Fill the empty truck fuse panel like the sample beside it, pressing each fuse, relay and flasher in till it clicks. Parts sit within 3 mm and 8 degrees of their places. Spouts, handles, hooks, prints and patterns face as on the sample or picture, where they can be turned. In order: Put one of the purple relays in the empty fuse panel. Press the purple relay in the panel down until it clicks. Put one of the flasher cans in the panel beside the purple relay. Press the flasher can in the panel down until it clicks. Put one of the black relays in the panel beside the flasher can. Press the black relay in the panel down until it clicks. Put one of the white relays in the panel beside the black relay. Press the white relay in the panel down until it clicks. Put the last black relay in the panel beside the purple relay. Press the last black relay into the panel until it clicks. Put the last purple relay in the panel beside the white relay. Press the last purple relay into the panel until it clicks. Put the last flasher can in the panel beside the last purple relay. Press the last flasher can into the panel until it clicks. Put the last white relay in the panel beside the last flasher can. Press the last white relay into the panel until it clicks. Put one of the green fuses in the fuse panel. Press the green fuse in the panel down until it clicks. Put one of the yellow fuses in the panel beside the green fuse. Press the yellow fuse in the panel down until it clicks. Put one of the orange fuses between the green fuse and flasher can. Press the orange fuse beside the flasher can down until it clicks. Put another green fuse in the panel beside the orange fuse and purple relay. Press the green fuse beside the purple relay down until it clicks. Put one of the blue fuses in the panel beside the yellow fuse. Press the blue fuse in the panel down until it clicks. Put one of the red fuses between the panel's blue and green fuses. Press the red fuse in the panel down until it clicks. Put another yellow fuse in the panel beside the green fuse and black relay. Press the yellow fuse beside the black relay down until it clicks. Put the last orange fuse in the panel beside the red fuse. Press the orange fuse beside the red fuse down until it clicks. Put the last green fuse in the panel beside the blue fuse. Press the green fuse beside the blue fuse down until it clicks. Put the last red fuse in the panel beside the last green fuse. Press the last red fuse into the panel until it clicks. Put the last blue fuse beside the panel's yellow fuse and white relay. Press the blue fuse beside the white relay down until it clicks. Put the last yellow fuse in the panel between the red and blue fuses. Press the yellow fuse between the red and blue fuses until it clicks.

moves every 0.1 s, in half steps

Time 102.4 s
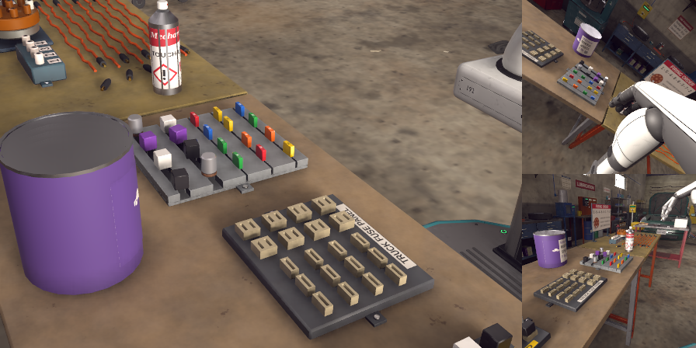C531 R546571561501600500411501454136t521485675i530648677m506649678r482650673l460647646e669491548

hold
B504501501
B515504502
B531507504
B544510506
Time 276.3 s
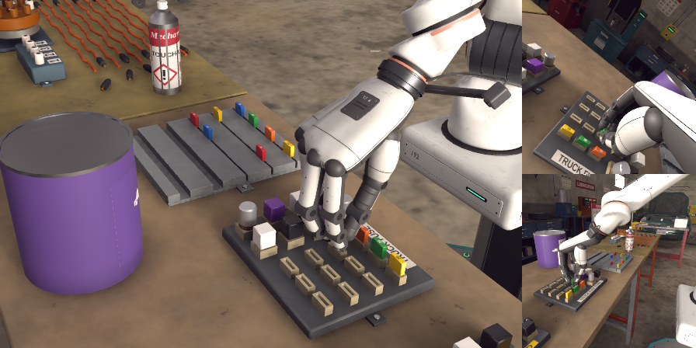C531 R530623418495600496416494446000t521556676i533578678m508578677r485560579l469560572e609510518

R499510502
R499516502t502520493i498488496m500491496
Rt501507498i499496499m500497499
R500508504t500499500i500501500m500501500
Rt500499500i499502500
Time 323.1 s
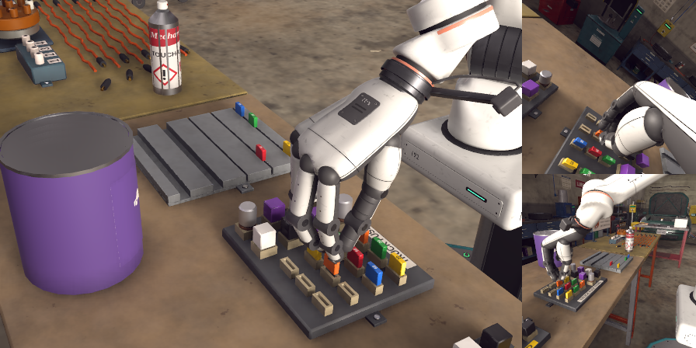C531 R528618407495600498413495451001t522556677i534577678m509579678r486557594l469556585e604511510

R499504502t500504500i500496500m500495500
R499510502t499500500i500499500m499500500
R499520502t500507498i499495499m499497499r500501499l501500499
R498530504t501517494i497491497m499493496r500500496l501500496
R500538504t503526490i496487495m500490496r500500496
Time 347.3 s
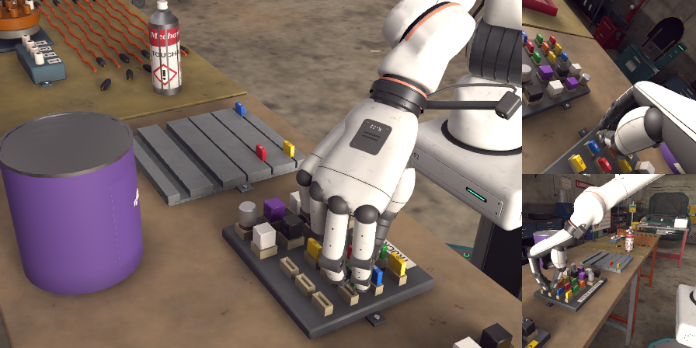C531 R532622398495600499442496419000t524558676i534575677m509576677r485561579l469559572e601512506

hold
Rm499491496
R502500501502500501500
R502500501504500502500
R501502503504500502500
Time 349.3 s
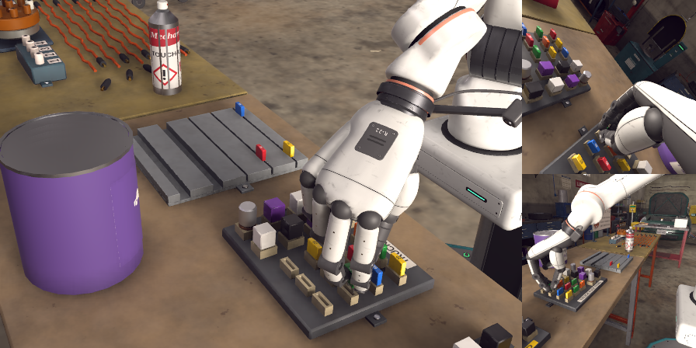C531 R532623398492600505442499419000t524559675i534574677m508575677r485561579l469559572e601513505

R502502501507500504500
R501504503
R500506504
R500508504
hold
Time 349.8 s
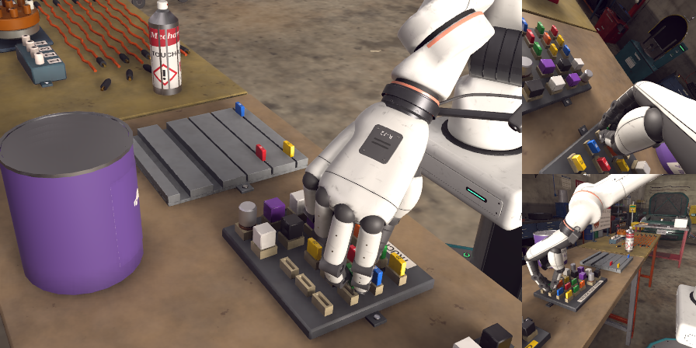C531 R532623397490599507442500419000t524559675i534574677m508575677r485561579l469559572e601513504

hold
R500502504499498497500
R500498504499494497500
R500498504497490496500
R500500504497486496500
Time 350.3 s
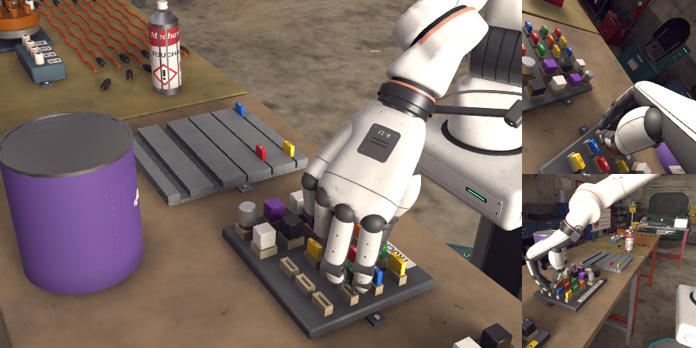C531 R533623398491599506445500416000t524559675i534574677m508575677r485561579l469559572e601513504

R498502504497484496500t500522491i497490496
R499502502496486498500t500524490i497488495m499487494
R499506502496492498500
R501506503
hold
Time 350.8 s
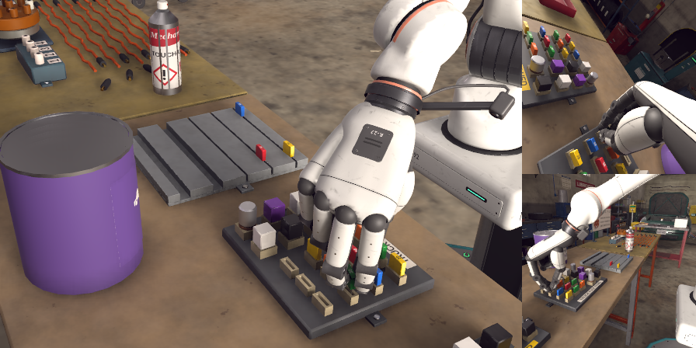C531 R532623397492600503454499411000t525560675i534574677m507575677r485561579l469559572e599513505

hold
R503504504
R503502504
R504502505
hold
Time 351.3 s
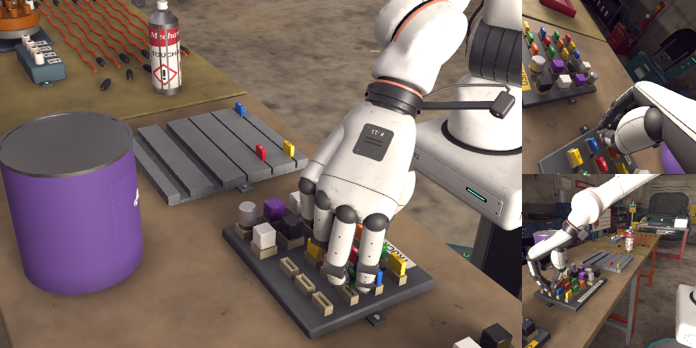C531 R533623398492600503454499411000t525560675i534574677m507575677r485561579l469559572e600513505

R503506504
R503508504t498522491
hold
hold
R503510504
R503512504
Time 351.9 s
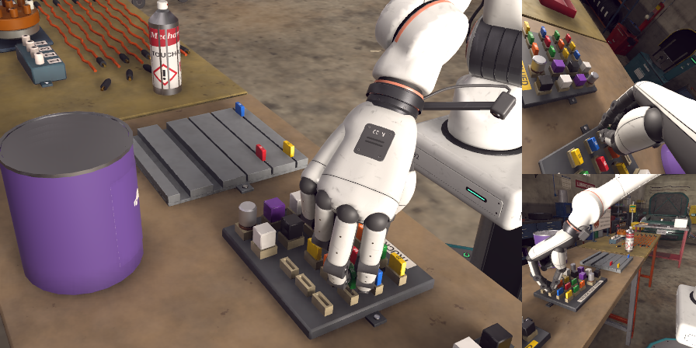C531 R533623398492600503454499411000t525560675i534573677m507575677r485561579l469559572e600513505

R503514504
R503516504
Rt497522491
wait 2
R502504505
R502496505501498498500
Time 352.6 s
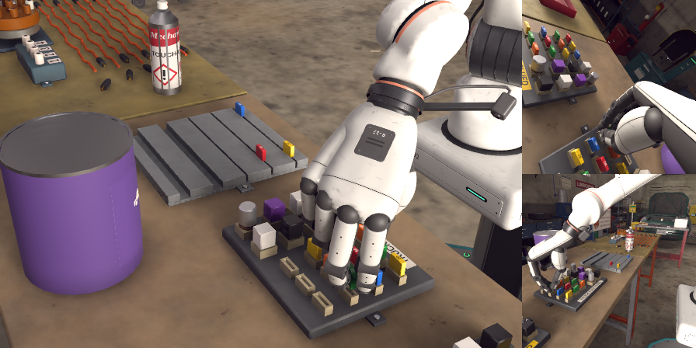C531 R533623398492600503454499411000t525560675i534573677m507575677r485561579l469559572e600513505

R503496504501490498500
R503498504498482499500
R500498504496476498500t496522491
R500498504496474498500
R500498504496474498500
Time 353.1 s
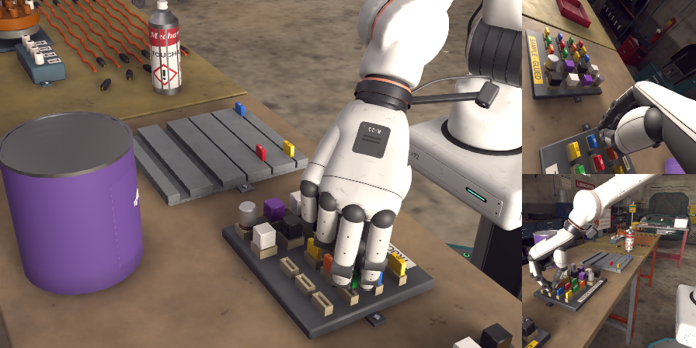C531 R533623398493600500470498405000t525560675i534574677m507575677r485561579l469559572e598513506

R500498504496478498500
R501500503496486498500
hold
R501502503t495522490
R501504503
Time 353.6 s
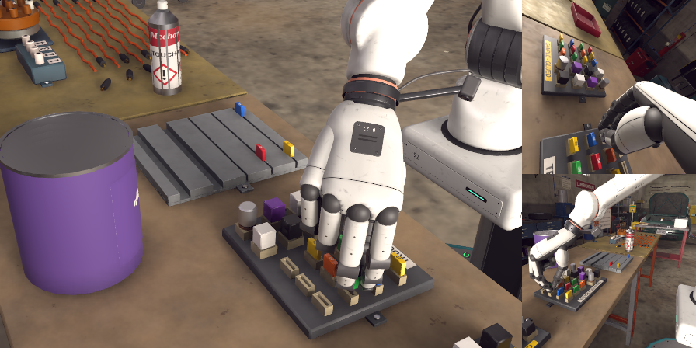C531 R533623398493600498480496402000t525560675i534573677m507575677r485561579l469559572e597513505

R501506503
R501506503
hold
R503504504
hold
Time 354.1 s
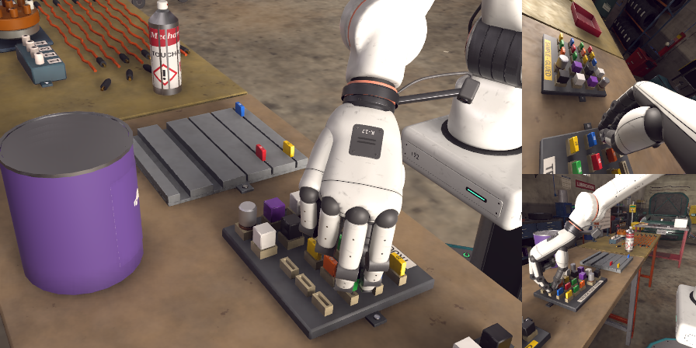C531 R533624398493600497480496402000t524561675i534573677m507575677r485561579l469559572e597513505

Rt494521491
hold
R502506505
R502510505
R502512505
R502512505
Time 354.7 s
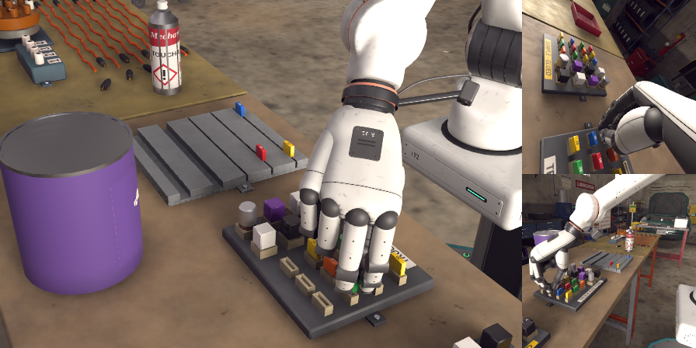C531 R533624398493600497480496402000t524561675i534573677m507575677r485561579l469559572e597513505

hold
hold
R501506503t495516493i497492497m501490495
R502502501t498505498i499497499m500497498
Rt500499500i500501500m499500500
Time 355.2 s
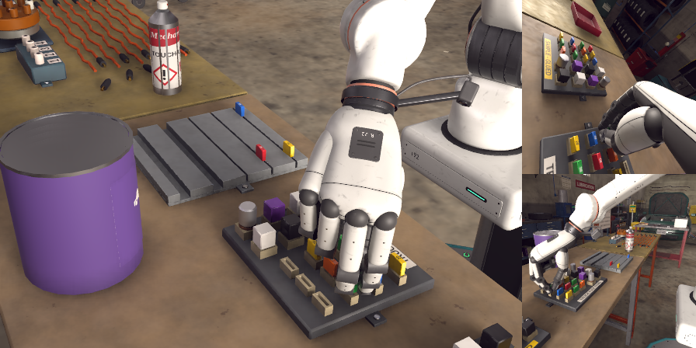C531 R533625398493600497480496402000t525560675i534574677m507575677r485561579l469559572e596514505

R503502504m499501500
Rt499498500i500502500m500502501
R501500503t499498500i500502500m500503500
Rt499494500i500506500m500506500r500499502l500499502
R501496503t498491501i500508500m501507500r500500505
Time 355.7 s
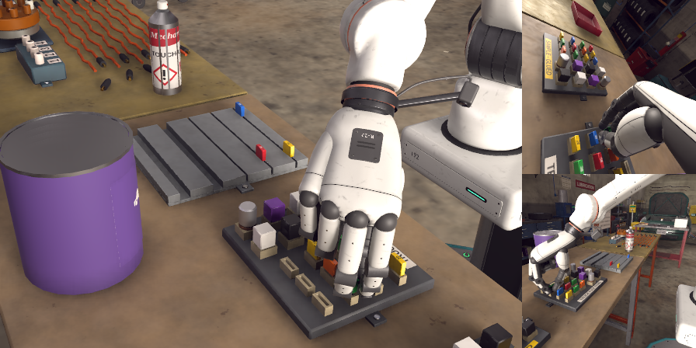C531 R533625398494600498480497402004t524555675i534580677m507581677r485560581l469559573e596514505

Rt498493501m501507501r500498505l501497507
Rt498497501i500503501m502502501r500497509l501499504
Rt499499500l501498507
Rr500501505l501499506
Rt499499500r500500503l501499505
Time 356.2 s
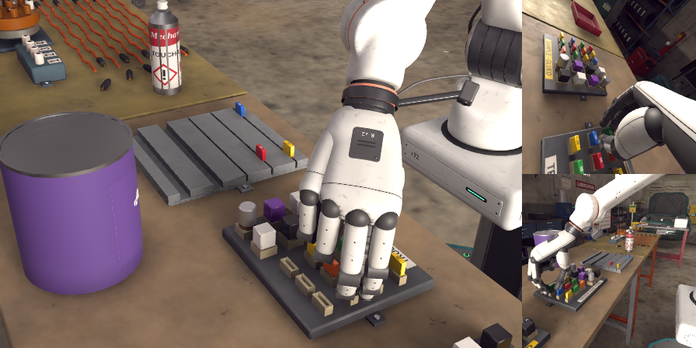C531 R533625398494600498480497402014t522549676i534584678m509585678r486558591l469555583e596513505

R502490501r500500502
R502482501
R501476503r500499501
R500474504500502500500r500499501
R499474502500510500500
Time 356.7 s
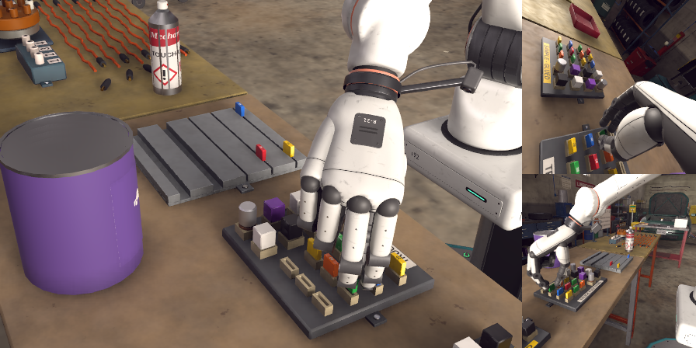C531 R533620398494600498478497402014t521549676i534584678m509585678r486557594l470555584e598513506

R499476502498518499500t500502500i500498500m500498500
R501486503498528499500i499498499m500498499
R500494504498534499500t500501501i500498500m500498500
R499498502498534499500t500504500i500495500m500495500
R499498502498532499500t500505500i500496500
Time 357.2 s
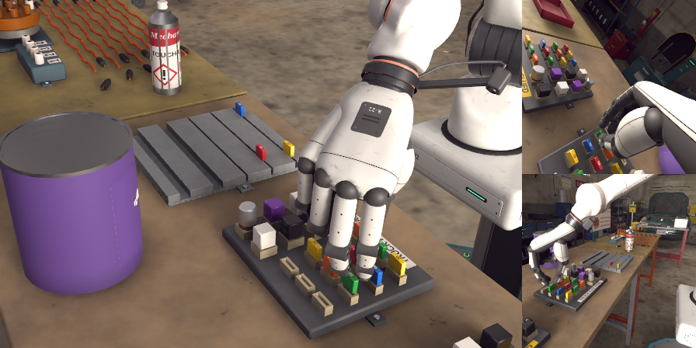C531 R533617398495600498452496412006t522552677i534580678m509580678r486557594l470555584e601512509

R499498502500532500500t500506500i500495500m500494500
R499498502500534500500t500504500i500495500m500495500
R499498502500534500500t500505500i500495500m500496500
R500498504498534499500t500507498i499497499m500496498r500500499
R498500504498536499500t501516494i498493497m499492496r500501496l501501497
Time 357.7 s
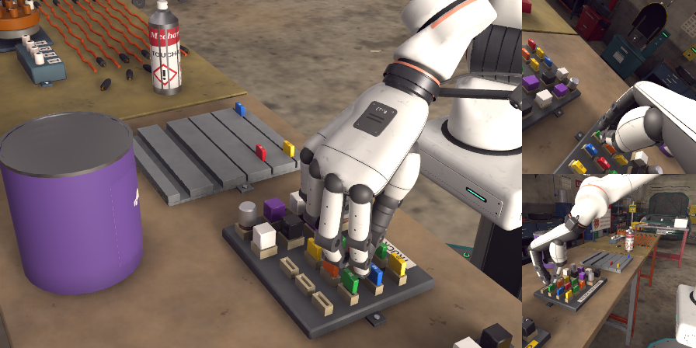C531 R532617399496600498427496432000t522560676i533574678m509573678r486557593l470555584e603512508

R498500504500536500500t502524490i497489495m499488494r500500496l501501496
R499500502500534500500t501515495i498493498m499492497r500500496l502501496
R499502502499524502500t501506498i499497499m500497499r500500496l501501496
R499504502500516500500t501500500i501500500m499500500r500501496
R501502503500508500500r500501496l500500497
